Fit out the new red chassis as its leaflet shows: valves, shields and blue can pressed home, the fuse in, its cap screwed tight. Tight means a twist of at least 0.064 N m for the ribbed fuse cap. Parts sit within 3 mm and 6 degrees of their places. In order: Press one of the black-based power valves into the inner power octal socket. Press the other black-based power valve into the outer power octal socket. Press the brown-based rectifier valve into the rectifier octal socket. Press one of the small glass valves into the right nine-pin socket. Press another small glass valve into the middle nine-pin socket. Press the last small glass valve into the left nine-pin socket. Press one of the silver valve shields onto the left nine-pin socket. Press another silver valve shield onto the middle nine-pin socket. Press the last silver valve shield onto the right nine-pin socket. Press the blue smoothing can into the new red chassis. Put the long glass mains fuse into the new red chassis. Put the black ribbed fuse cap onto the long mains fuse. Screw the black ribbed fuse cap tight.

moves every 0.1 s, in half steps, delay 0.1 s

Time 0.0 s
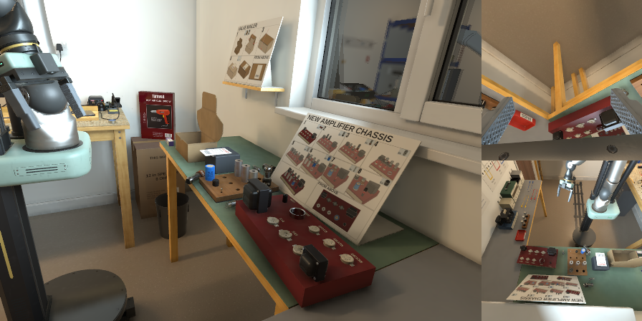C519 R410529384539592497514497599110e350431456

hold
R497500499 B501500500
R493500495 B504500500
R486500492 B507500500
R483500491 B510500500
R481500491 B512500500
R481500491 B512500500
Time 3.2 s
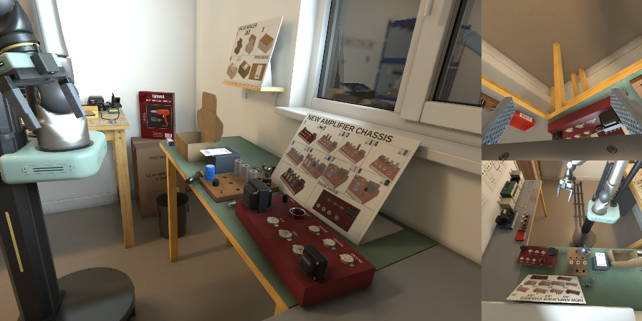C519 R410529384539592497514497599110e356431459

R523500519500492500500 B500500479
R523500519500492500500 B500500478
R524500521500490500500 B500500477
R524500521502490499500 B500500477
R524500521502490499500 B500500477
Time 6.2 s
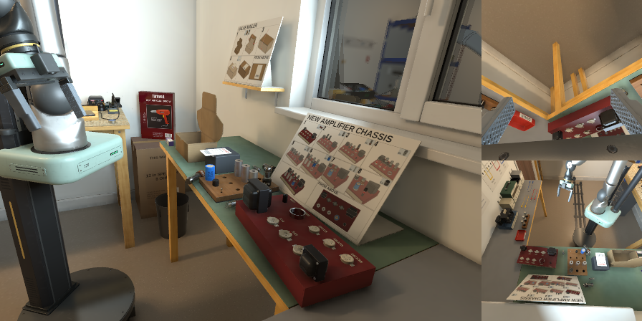C519 R410529384539592497514497599110e355431458

R515500510500494500500 B500500487
R513500511 B500500488
R511500510500496500500 B500500489
R510500508500496500500 B500500490
R509500507500496500500 B500500491
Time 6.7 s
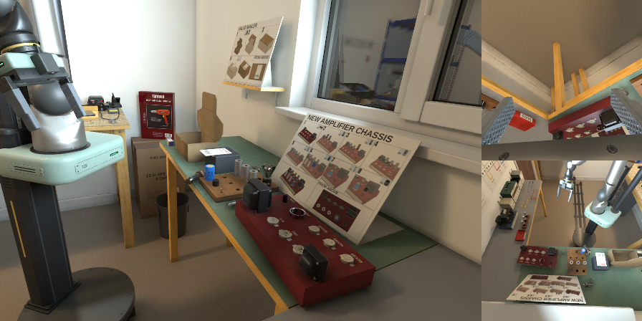C519 R410529384539592497514497599110e355431458

R509500507 B500500493
R507500505500498500500 B500500494
R505500504500498500500 B500500495
R504500502500498500500 B500500496
R504500502 B500500497
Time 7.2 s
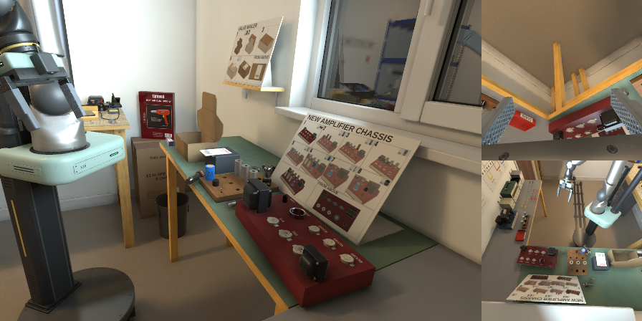C519 R410529384539592497514497599110e355431458

hold
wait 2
R500502500
R500510500e500510500
R500524500e500524500
R500536500e500536500
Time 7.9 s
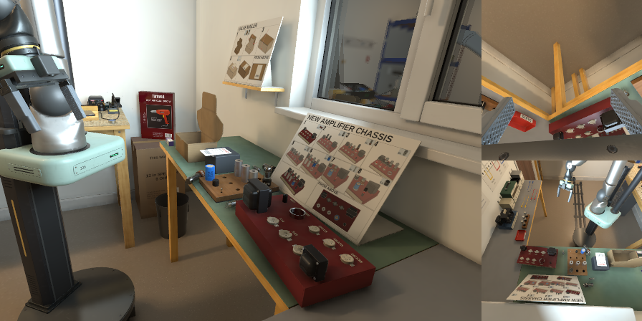C519 R410532384539592497514497599110e355434458

R500544500e502540499
R500548500e502540496
R500544500e501540497
R500544500e500540500
R500542500e500540500
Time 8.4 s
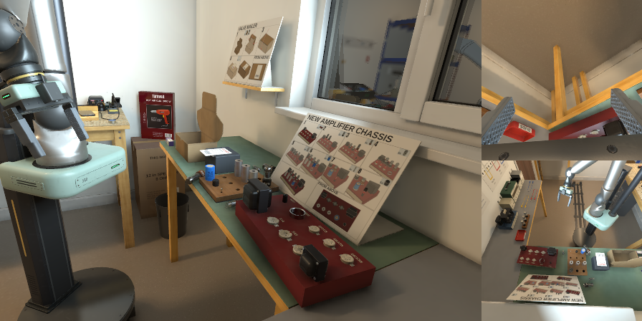C519 R410545384539592497514497599110e356445457

R500536500e498540501
R500536500e499540503
R500538500e499540503
R500542500e500540500
R500540500e500540500
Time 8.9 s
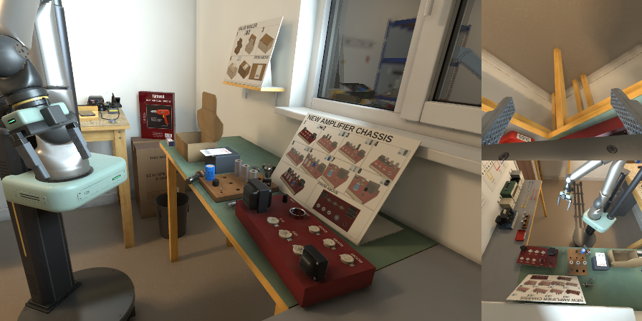C519 R410555384539592497514497599110e356454457

R500538500e498540501
R500538500e498540501
R500540500e500540500
R500536500e499540503
R500526500e497538506
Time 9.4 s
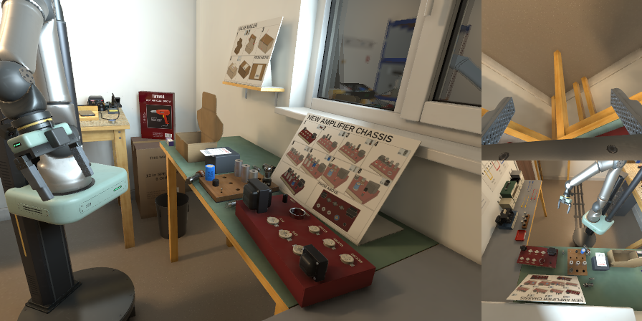C519 R410566384539592497514497599110e355465457

R500512500e496522505
R500502500
hold
hold
hold
R505500509498492501500
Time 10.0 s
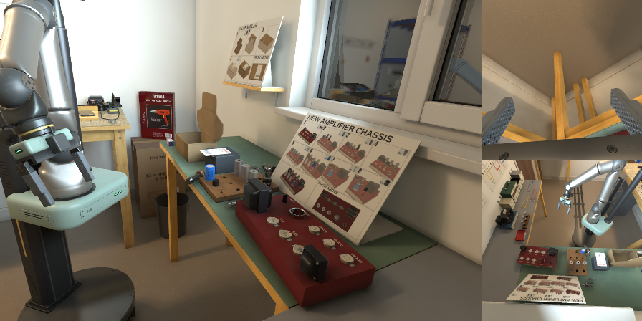C519 R410568384539592497514497599110e355470458

R513500518497482502484
R526498536494468501500
R537496552493456500460
R545496564491452501460
R550498570491450501474
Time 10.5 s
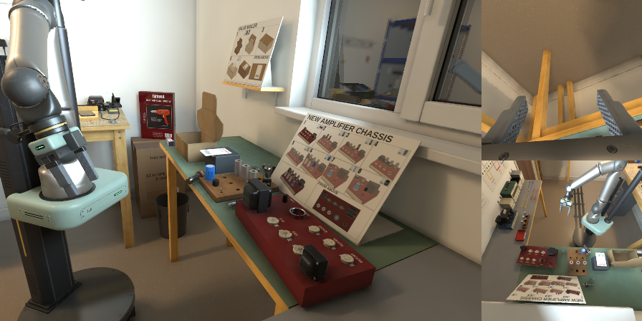C519 R416567392538593502491502600068e354470460

R554498577493448500500
R559498581492446498500
R562496586491446496500
R563496588493446495500
R563498588493446492500
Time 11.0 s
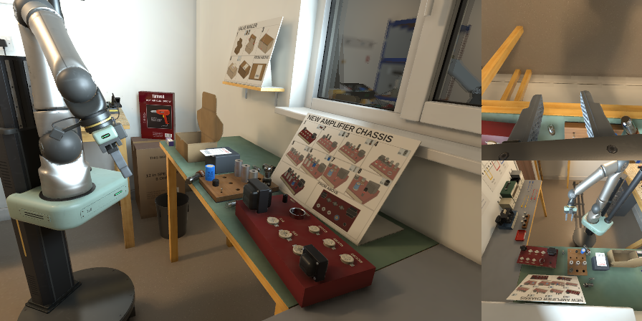C519 R431567413535593512444510582042e353470462

R564498590493444492500
R564498590493446492500
R563498588494448490500
R563498588496448489500
R564498590496446489500
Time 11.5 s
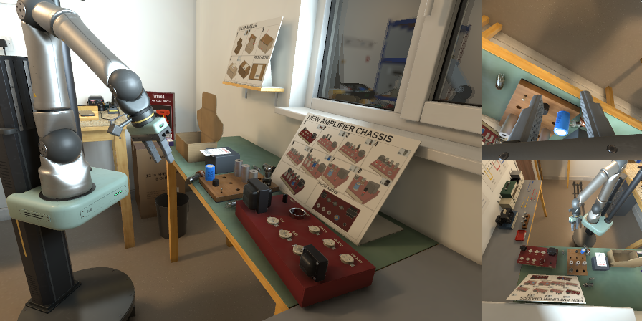C519 R451566441532592524410521538042e360470458

R564498590495446487500
R563498588494448485500
R561498585495448484500
R560498583497448483500
R557498578497450483500
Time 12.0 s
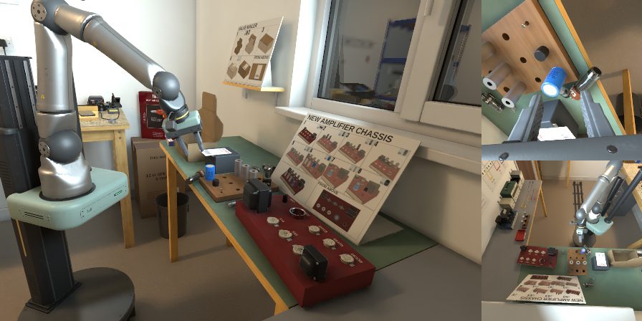C519 R467565463528590534406533492042e371471455

R551498572496452481500
R545498564496452481500
R540498556497456483500
R528500539499468487500
R517500525499480491500
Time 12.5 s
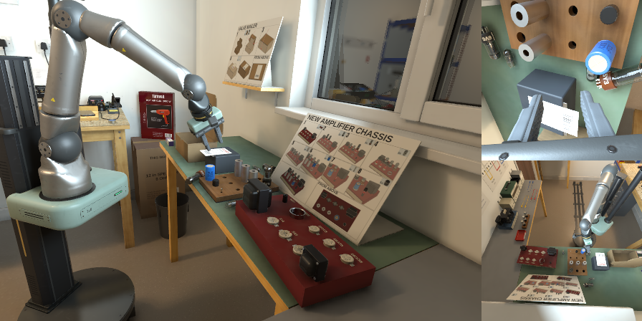C519 R481565482525587543426546450042e385474453

R506498510500490496500
hold
hold
hold
R503498498499494498500
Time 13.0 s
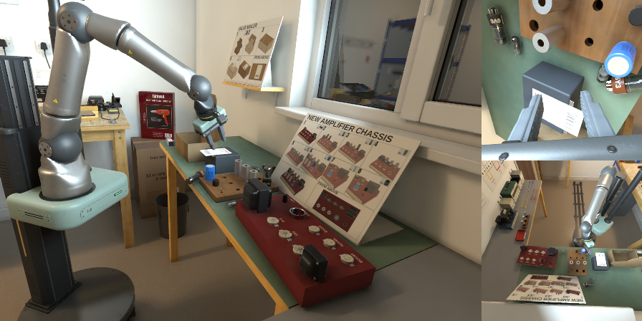C519 R483565485524586545433549443042e387475452

R507496496497486495500
R515494494494472490500
R523490491491460484494
R528490488490454483500
R531492486492452482500
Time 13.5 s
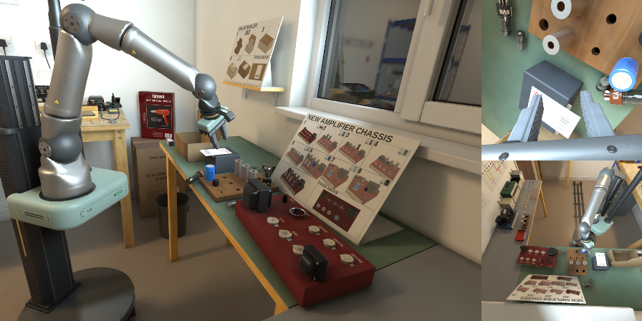C519 R486563484521586546450550429038e391476451

R535494484492452482500e539520472
R535496484492452482500
R538498482492452482500
R538500482494452482500
R538502482494450482500
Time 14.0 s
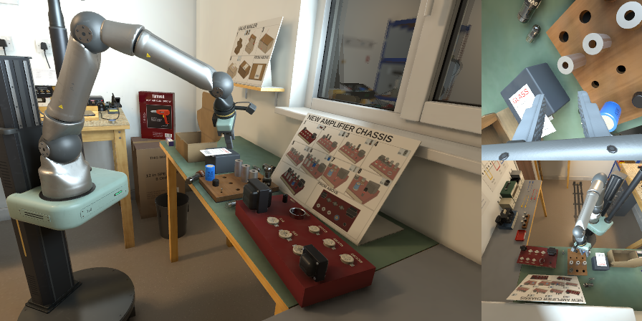C519 R495561480515587547497548412036e401482444

R541502483493450481500
R541504483495450480500
R542508480498450480500
R542508480498450480500
R541510483498452480500
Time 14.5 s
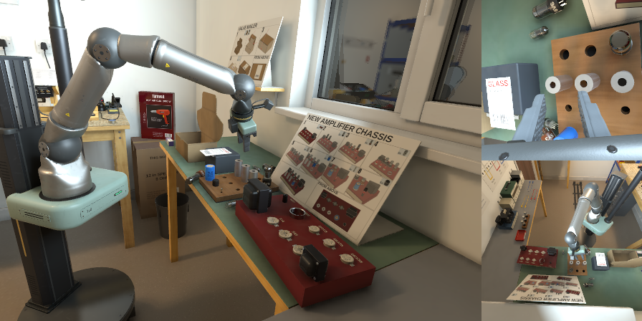C519 R507562475507587548547540421036e414492438

R539510484498452480500
R538514482498450480500
R537514483501450481500
R538516485501450481500
R536520486502452480500
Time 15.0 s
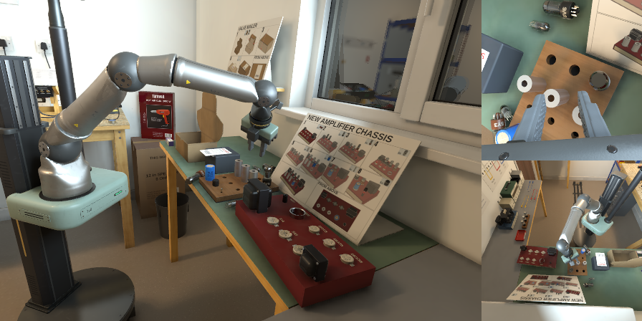C519 R518566469500587549584526453036e428506434

R532522488502452480500
R529524486502452480500
R526528489504452479500
R523530491503454482500
R517530497503460485500
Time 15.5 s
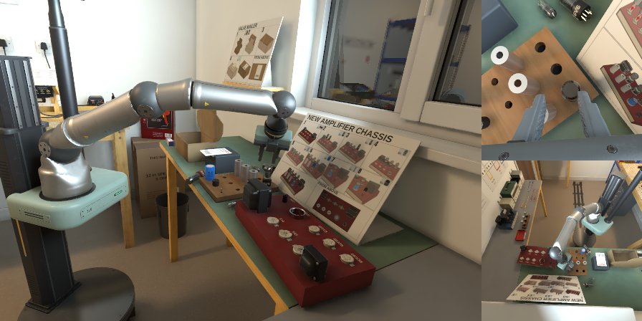C519 R526572466493587549600509498036e440524435

R508524502503474489500
R503516501501488495500
R501508502
hold
hold
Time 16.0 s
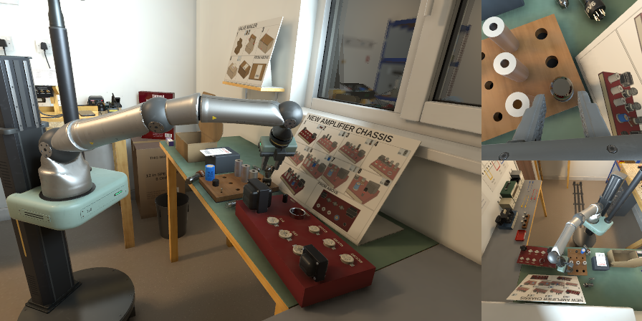C519 R529578466490587549598500520036e444532438

R499506503500498500500
R499512505500496500500
R500522512500496500500
R497528515500496500500
R496530516
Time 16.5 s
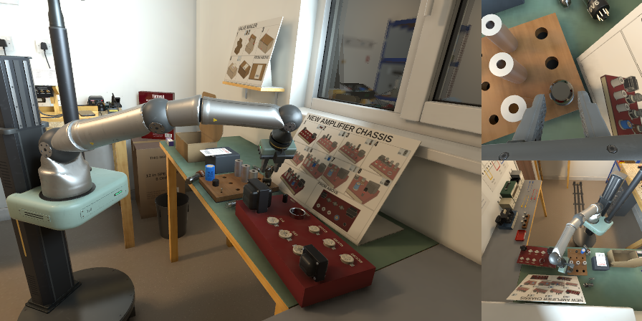C519 R528581467489587549598500522036e445533438

R495528515
R498522513
R500514507
R499506503
hold
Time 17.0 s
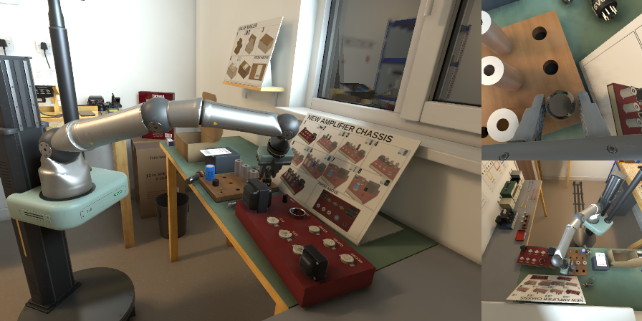C519 R528587471488587549597500523036e444532437

R501500502
R501500502500500500464
hold
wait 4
R500494500
R499484498
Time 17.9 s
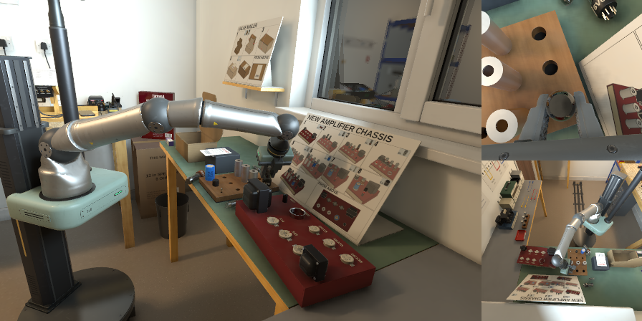C519 R528587471488587549597500523027e444533438

R497468499
R494454497498502501500
R490440492495508503500
R486430485492518507500
R485428479486530508500
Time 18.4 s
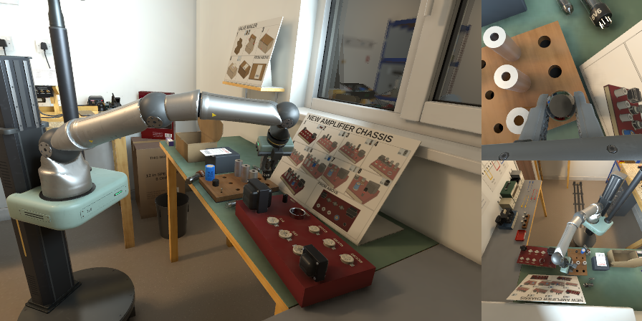C519 R526577470489587547598502520027e443528438

R485432474480540509500
R487434470478546506500
R490436467479550500500
R491438461481554495500
R494444457482554492500
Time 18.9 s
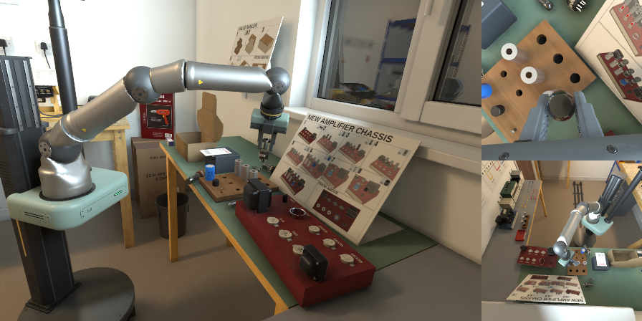C519 R523558462500594534598507480027e433510439

R496448454484554489500
R498452453486554485500
R498456453491552484500
R499462450493552483500
R501466446494552482500
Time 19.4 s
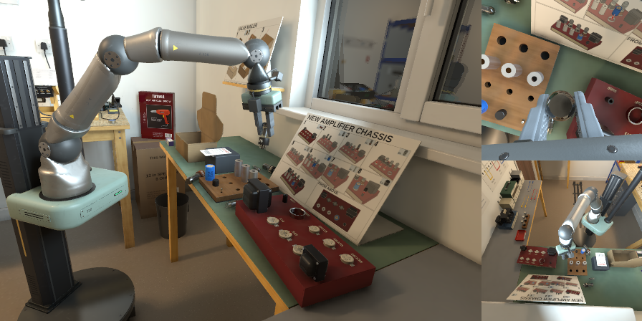C519 R522543448526596513571490430027e414491442

R500468444499552482500
R501474442503554485500
R501478439504554486500
R501484439505554488500
R502490436506556490500
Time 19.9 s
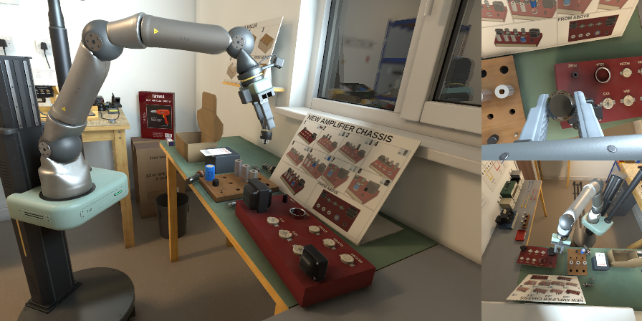C519 R522536432542590495525483405027e407485444

R502496436506556494500
R502502436508556498500
R503508438509554499500
R503514438508552502500
R504520440506552503500
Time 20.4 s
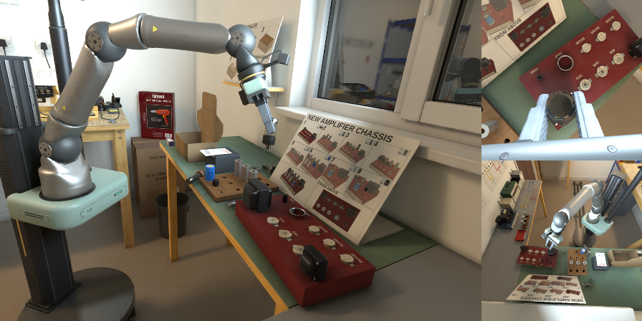C519 R522536414539590479472490405027e412489444

R507526440505554504500
R505532441503556505500
R506538443501556506500
R508542447498554504500
R511548447496554500500
